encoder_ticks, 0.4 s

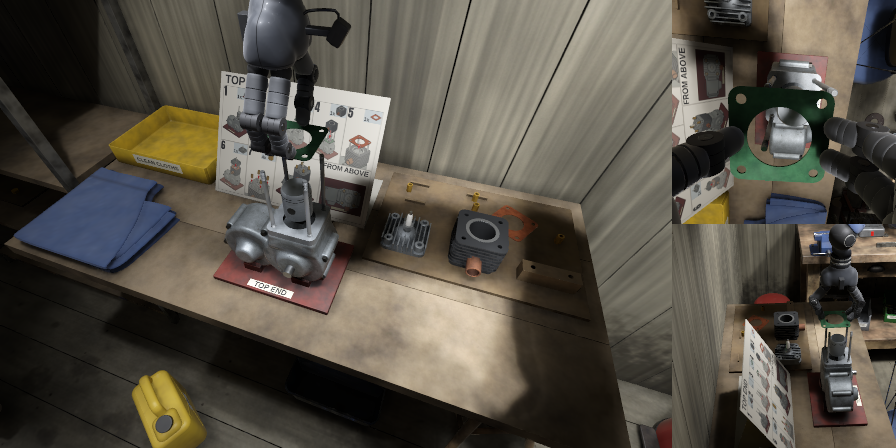R joints 133 6 -100 110 -69 37 24, 547 174 335, 1 0 -100, -99 11 -1, 66, tips 0 -46 171, 15 43 172, -15 43 172. Torso joints 611. Base. Camera 133 15 606, 66 14 -74, 21 -98 0
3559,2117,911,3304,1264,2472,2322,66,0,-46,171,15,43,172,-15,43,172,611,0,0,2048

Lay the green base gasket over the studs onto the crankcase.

3546,2095,925,3306,1267,2465,2358,52,0,-38,170,15,38,172,-15,38,172,611,0,0,2048
